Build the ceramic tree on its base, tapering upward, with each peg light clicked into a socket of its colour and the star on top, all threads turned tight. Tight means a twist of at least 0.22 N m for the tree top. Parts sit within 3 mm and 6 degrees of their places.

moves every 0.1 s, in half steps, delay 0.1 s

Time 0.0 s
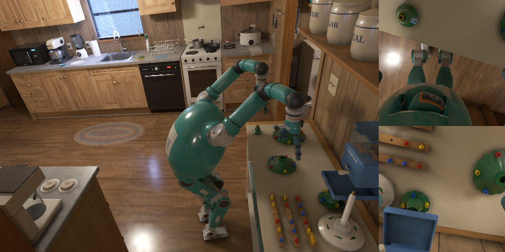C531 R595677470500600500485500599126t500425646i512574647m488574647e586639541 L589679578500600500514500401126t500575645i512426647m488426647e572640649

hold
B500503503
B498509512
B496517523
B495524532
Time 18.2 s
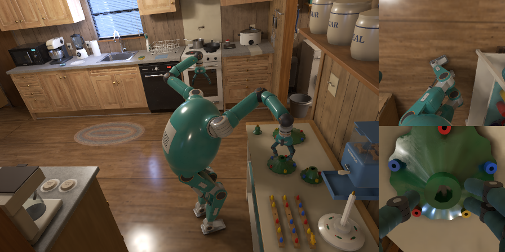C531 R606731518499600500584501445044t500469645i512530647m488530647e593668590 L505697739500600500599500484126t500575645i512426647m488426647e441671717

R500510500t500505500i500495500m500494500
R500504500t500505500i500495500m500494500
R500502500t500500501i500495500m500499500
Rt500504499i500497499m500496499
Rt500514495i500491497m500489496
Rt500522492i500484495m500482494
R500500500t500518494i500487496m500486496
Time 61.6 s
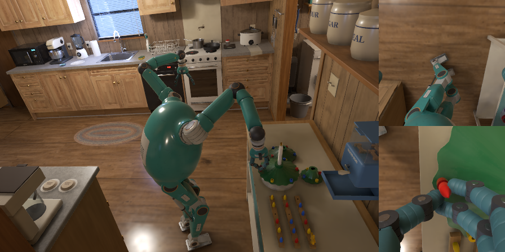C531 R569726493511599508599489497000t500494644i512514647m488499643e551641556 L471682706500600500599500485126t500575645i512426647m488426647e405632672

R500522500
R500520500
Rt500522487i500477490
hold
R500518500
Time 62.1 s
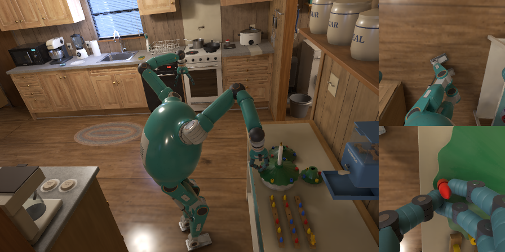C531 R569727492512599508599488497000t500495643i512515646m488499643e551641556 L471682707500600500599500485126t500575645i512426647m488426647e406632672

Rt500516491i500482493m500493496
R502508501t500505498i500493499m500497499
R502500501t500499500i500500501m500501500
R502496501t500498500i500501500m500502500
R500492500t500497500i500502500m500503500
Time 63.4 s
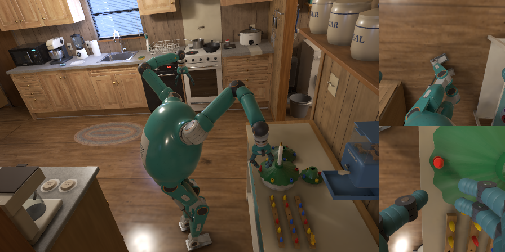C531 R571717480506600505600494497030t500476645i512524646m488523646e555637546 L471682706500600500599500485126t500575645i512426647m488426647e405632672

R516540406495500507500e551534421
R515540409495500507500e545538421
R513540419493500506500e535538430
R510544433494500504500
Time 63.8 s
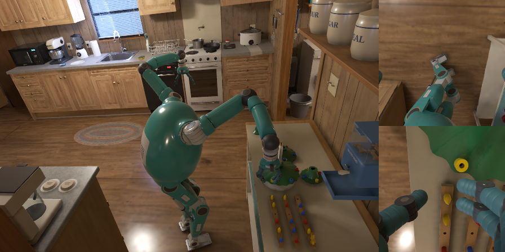C531 R574726460500600502600500497030t500476645i512524646m488523647e564645529 L471682706500600500599500485126t500575645i512426647m488426647e406632671

R506536460
R502526484
R500514496
hold
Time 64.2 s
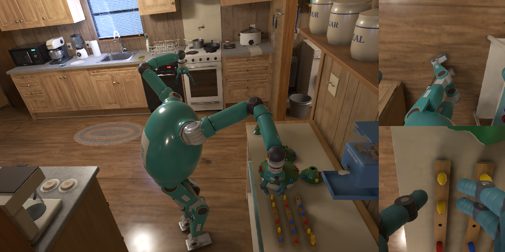C531 R575732454500600501600500497030t500476645i512524646m488523647e567649524 L471682706500600500599500485126t500575645i512426647m488426647e406632671

R499502502499500502500
hold
hold
R500514500t500504500i500497500m500496500
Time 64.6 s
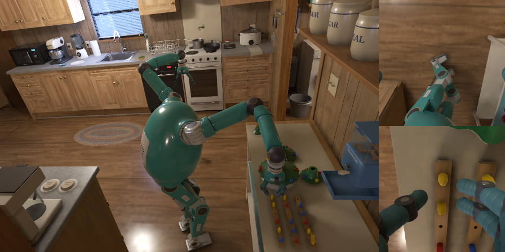C531 R575732455499600500600501497030t500476645i512524646m488523647e567650524 L471682706500600500599500485126t500575645i512426647m488426647e406632672

R500528500t500505500i500496500m500495500
R502534501t500505500i500496500m500495500
R502528501t500505500i500496500m500495500
R500520500t500505500i500496500m500495500
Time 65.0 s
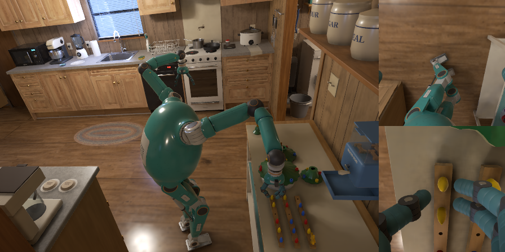C531 R575738455499600501600501497020t500482645i512519646m488518647e568653524 L471682706500600500599500485126t500575645i512426647m488426647e406632672

R498510499t500505500i500496500m500495500
Rt500505500i500496500m500495500
R497502501t500505500i500496500m500495500
Rt500505500i500496500m500495500
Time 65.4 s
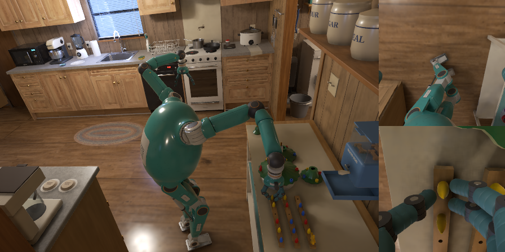C531 R575740455499600500600501497010t500487645i512515646m488513647e568654523 L471682706500600500599500485126t500575645i512426647m488426647e406632672

Rt500505500i500496500m500495500
R498500499t500499500i500501500m500495500
Rt500501500i500499500m500499500
Rt500510495i500491497m500494497
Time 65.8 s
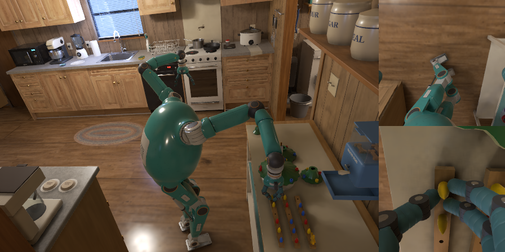C531 R574740455499600501600501497005t500489646i512515647m488507647e568654523 L471682706500600500599500485126t500575645i512426647m488426647e406632672

R500498500t500520490i500484494m500488493
R500488500m500488494
R502474501t500515492i500483493
R502452505t500515492i500481492
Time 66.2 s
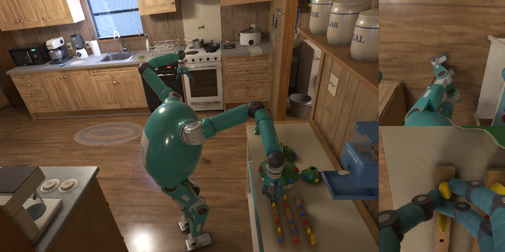C531 R575738455499600501600501497000t500494644i512515647m488501643e568653524 L471682706500600500599500485126t500575645i512426647m488426647e406632672

R503432514e483458523
R509424538i500480491m500492496
R515426557t500516491
R517436564500500500500t500518490i500479490m500491495
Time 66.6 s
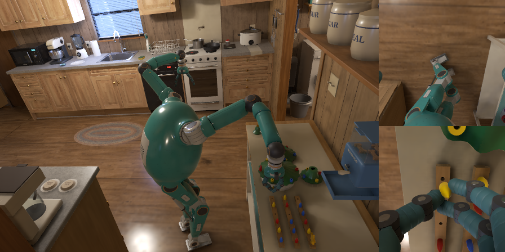C531 R577722462499600500600501497000t500494644i512515647m488500643e563644532 L471682706500600500599500485126t500575645i512426647m488426647e406632672

R516446559m500491495
R511470540i500478490m500490495
R506494524t500519490
R503504510
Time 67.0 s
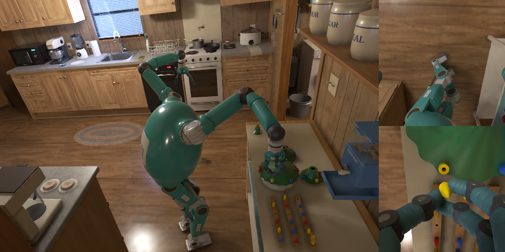C531 R579715472500600500600500497000t500494644i512514647m488500643e559642542 L471682706500600500599500485126t500575645i512426647m488426647e406632672

R501502503t500519489i500477489m500490494
Rt500520489i500476489m500489494
Rt500520488i500475488
hold
R500504500503500497500
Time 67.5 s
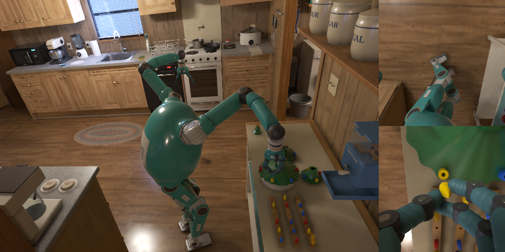C531 R579715472500600500600500497000t500494644i512514647m488499643e559642542 L471682706500600500599500485126t500575645i512426647m488426647e406632672

R498510499505500493500
R496518499507500488500
R496526499508500484500e499482478
R496530499507500488500
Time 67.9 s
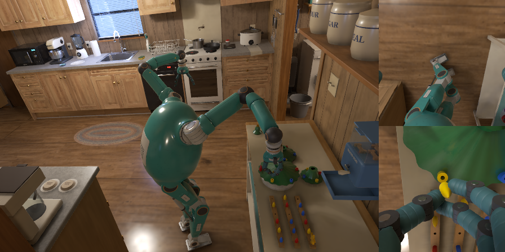C531 R579718472508600505600493497000t500494644i512514647m488499643e559639539 L471682706500600500599500485126t500575645i512426647m488426647e406632672

R498532499
R500528500
R500524500
R500520500
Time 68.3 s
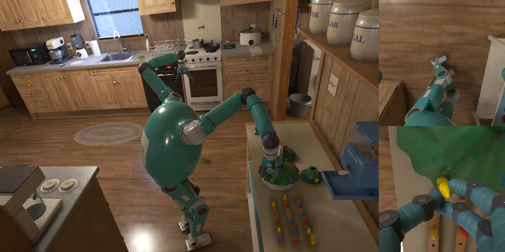C531 R579724472510599507599490497000t500495644i512515647m488499643e561641537 L471682706500600500599500485126t500575645i512426647m488426647e406632672

R498522499
R500526500500500500500
R500526500
R500522500t500522487i500477490
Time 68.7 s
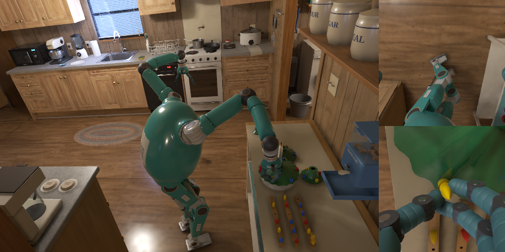C531 R578726472511599507599489497000t500495643i512515646m488499643e561642536 L471682707500600500599500485126t500575645i512426647m488426647e406632672

hold
hold
R502510501t500516492i500482494m500492496
R502502501t500506498i500493499m500497499
R502498501t500499500i500501500m500501500
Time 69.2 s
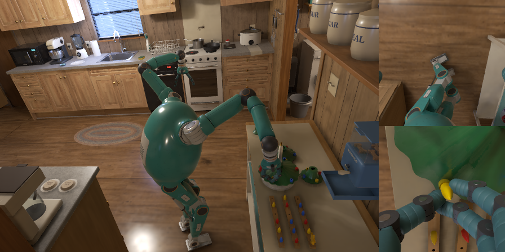C531 R578726472511599507599489497000t500495644i512516647m488500643e561642536 L471682707500600500599500485126t500575645i512426647m488426647e406632672

R500494500t500498500i500502500m500502500
R500490500t500498499i500503499m500503499
R500482500t500497500i500503500m500504500
R503462499t500486501i500511500m500518502
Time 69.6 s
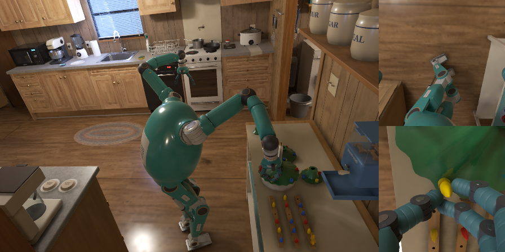C531 R578724472510599507599490497001t500492644i512519647m488502643e561641537 L471682706500600500599500485126t500575645i512426647m488426647e406632672

R507448492499502502500t500485501i500508500m500518503
R527468467498508506500t500488501i500504500m500515502e505494474
R548498439497512507500t500494501i500498500m500508502
R560522424497512507500
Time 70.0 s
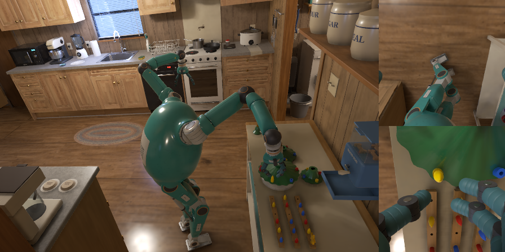C531 R584717465507600505599493492029t500477645i512526647m488521646e562641532 L471682707500600500599500485126t500575645i512426647m488426647e405632672

R562532420497512507500m500503501
R561536422497510507500t500499500
R558536425496510505500m500501500
R552536434496510505500
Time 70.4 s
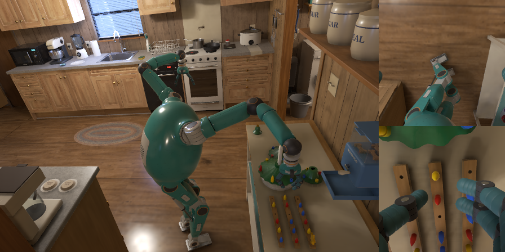C531 R597725448501600502599499484031t500476645i512524647m488523647e569653515 L471682706500600500599500485126t500575645i512426647m488426647e405632672

R544536446497508503500
R528534466497504501500
R512528485498502499500
R503516497
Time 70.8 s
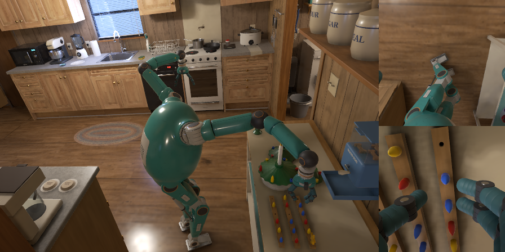C531 R603731440499600501598501480031t500476645i512524647m488523647e570661505 L472682706500600500599500485126t500575645i512426647m488426647e405632672

hold
hold
R500514500t500504500i500495500m500495500
R500528500t500505500m500494500
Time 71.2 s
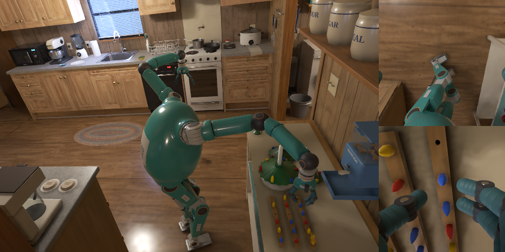C531 R603733440499600501598501480031t500476645i512524647m488523647e570662505 L471682706500600500599500485126t500575645i512426647m488426647e406632672

R500534500t500505500i500495500m500494500
R500528500t500505500i500495500m500494500
R500520500t500505500i500495500m500494500
R500512500t500505500i500495500m500494500
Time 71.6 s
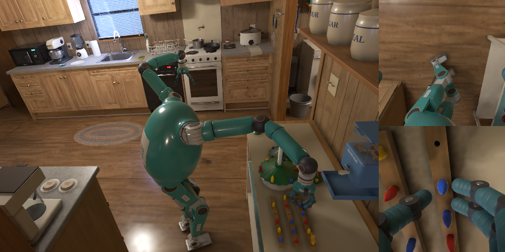C531 R603739440499600501598501480017t500482645i512517647m488516647e571665505 L471682706500600500599500485126t500575645i512426647m488426647e406632672

R497506501t500505500i500494500m500494500
Rt500505500i500494500m500494500
Rt500505500i500494500m500494500
R498500499t500501500i500498499m500498499
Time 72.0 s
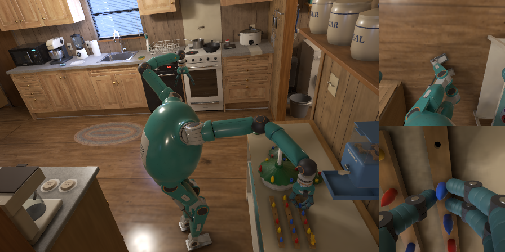C531 R603740440500600501598501480005t500488646i512512648m488508647e571666505 L471682706500600500599500485126t500575645i512426647m488426647e406632672

Rt500509496i500491496m500493497
R496500500t500518490i500483492m500487493
Rt500524485i500478489m500483490
R498498499t500521488m500487493
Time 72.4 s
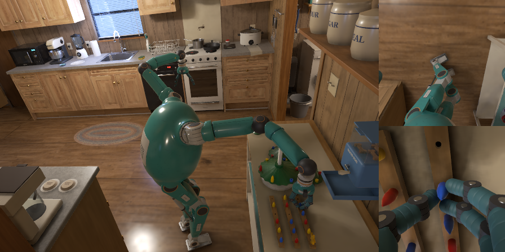C531 R603740440500600501598501480000t500492644i512513647m488500643e571665505 L471682706500600500599500485126t500575645i512426647m488426647e406632672

R500488500t500520489i500475488
R500474500
R500454504e494466504
R501436515
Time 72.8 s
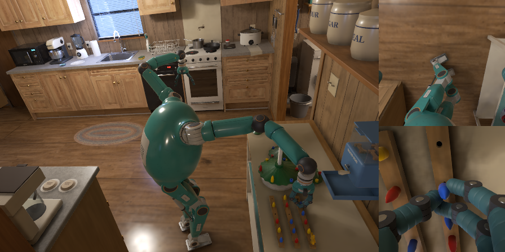C531 R603735441499600501598501480000t500492643i512513647m488498642e570662506 L471682706500600500599500485126t500575645i512426647m488426647e405632672

R499432542
R499440570
R500446587
R497452588
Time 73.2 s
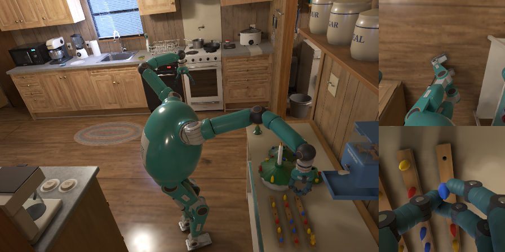C531 R602721454500600500598500480000t500492643i512513647m488498642e568653519 L471682706500600500599500485126t500575645i512426647m488426647e405632672

R496458580
R498466570
R499484549
R500502528t500519490i500474487
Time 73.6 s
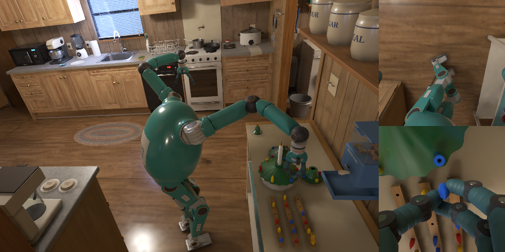C531 R602714468500600500598500480000t500492643i512513647m488498642e565648532 L471682706500600500599500485126t500575645i512426647m488426647e405632672

R500508511
R499504502
hold
hold
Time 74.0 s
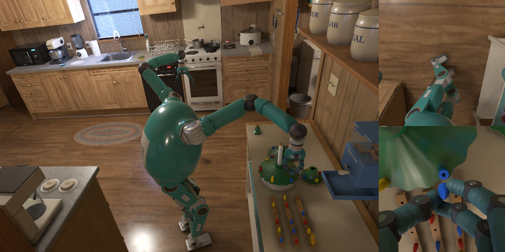C531 R602715470499600500598501480000t500492644i512513647m488498642e565649534 L471682706500600500599500485126t500575645i512426647m488426647e405632672

R501512498503500497500
R503524499506500496500e502496488
R501534498506500496500
R500536500505500498500
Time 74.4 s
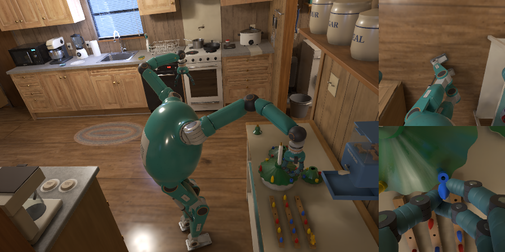C531 R602721470502600504598499480000t500492644i512513647m488498642e565649532 L471682706500600500599500485126t500575645i512426647m488426647e406632672

R500532500503500499500
R500526500
R500522500
R500522500
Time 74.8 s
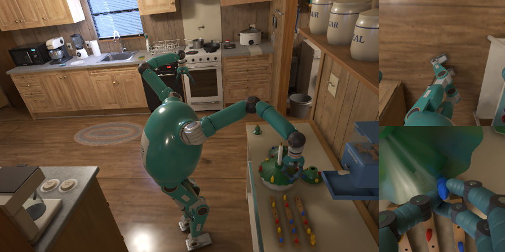C531 R602725470503600505598499480000t500492644i512513647m488498642e566651531 L471682707500600500599500485126t500575645i512426647m488426647e406632672

R500524500
R500524500t500518491i500473486
R500520500
R500520500t500521488i500477490
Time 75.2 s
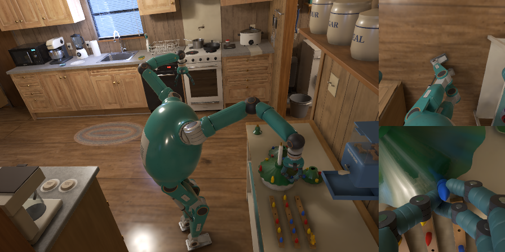C531 R602727470503600505598498480000t500493643i512513647m488498642e567652531 L471682707500600500599500485126t500575645i512426647m488426647e406632672

hold
hold
R500510500t500511495i500488496m500495498
R502502501t500499500i500499500m500499500
R502498501t500498500i500501500m500501500
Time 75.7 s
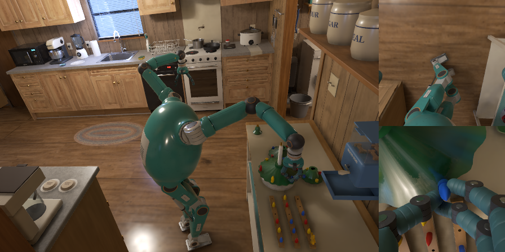C531 R602726470503600505598498480000t500492643i512514647m488498643e567652531 L471682707500600500599500485126t500575645i512426647m488426647e406632672

R502492501t500497500i500502500m500503500
R500488500t500497500i500503500m500504500
R500484500t500492501i500507500m500514502
R500466500500496500500t500488501i500509499m500520503
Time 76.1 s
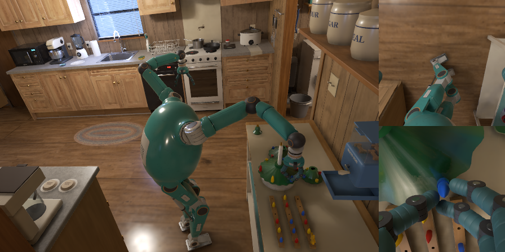C531 R602723470502600505598499480011t500485644i512519647m488507644e566651531 L471682706500600500599500485126t500575645i512426647m488426647e406632671

R500452496498492499500t500490501i500506499m500518503
R491464479498482499500t500493501m500512502
R480486461497472501500m500506501
R473512441497466501500m500503501
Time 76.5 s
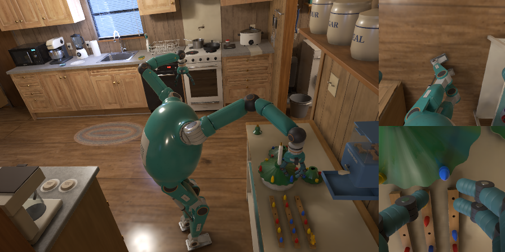C531 R599717464502600504600498496029t500476645i512523646m488522646e565647529 L471682706500600500599500485126t500575645i512426647m488426647e406632672

R469530429496464500500e509502448
R466540425495466502500m500501500e510510444
R465540427497466503500m500501500e510514440
R469542435497470501500e508516445
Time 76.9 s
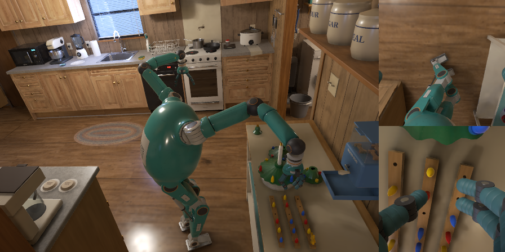C531 R593724450500600502598500519030t500476645i512523646m488523647e567649517 L471682706500600500599500485126t500575645i512426647m488426647e406632672

R474540443497474501500
R485534467497484501500
R494528487
R499514497
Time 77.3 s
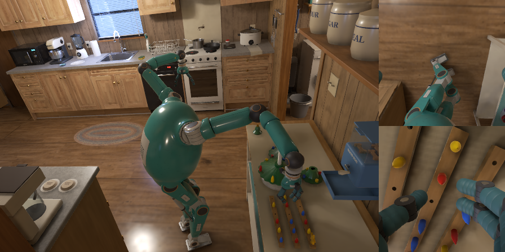C531 R589732442499600501595500531030t500476645i512523646m488523647e569653510 L471682706500600500599500485126t500575645i512426647m488426647e405632672

hold
hold
R500514500500498500500t500504500i500496500m500496500
R500530500m500495500
